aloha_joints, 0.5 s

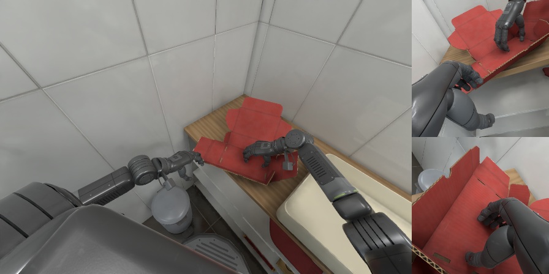R joints 47 17 -53 65 76 -68 -61, 493 -33 817, 1 0 -100, 1 100 1, 60, tips 15 7 124, 21 83 125, 4 83 125, -13 85 122, -27 87 110. L joints -20 46 -12 127 35 -35 21, 334 188 861, 17 -36 -92, -92 26 -28, 60, tips 15 -10 124, 21 -84 125, 4 -84 125, -12 -85 122, -27 -87 109. Torso joints 361. Base. Head 22 50. Camera 62 30 1449, 59 24 -77, 38 -93 0
[-0.345, 0.794, -0.211, 2.218, 0.614, -0.618, 0.368, 0.62, 0.015, -0.010, 0.124, 0.021, -0.084, 0.125, 0.004, -0.084, 0.125, -0.012, -0.085, 0.122, -0.027, -0.087, 0.109, 0.818, 0.289, -0.925, 1.137, 1.328, -1.183, -1.067, 0.63, 0.015, 0.007, 0.124, 0.021, 0.083, 0.125, 0.004, 0.083, 0.125, -0.013, 0.085, 0.122, -0.027, 0.087, 0.110, 0.361, 0.000, 0.000, 0.000, 0.385, 0.874]

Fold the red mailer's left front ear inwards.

[-0.131, 0.797, -0.357, 2.041, 0.725, -0.580, 0.285, 0.62, 0.014, -0.009, 0.124, 0.021, -0.085, 0.125, 0.004, -0.084, 0.125, -0.012, -0.085, 0.122, -0.027, -0.087, 0.109, 0.808, 0.288, -0.927, 1.123, 1.328, -1.176, -1.082, 0.62, 0.015, 0.009, 0.124, 0.021, 0.084, 0.125, 0.004, 0.084, 0.125, -0.013, 0.085, 0.122, -0.027, 0.087, 0.110, 0.361, 0.000, 0.000, 0.000, 0.387, 0.874]
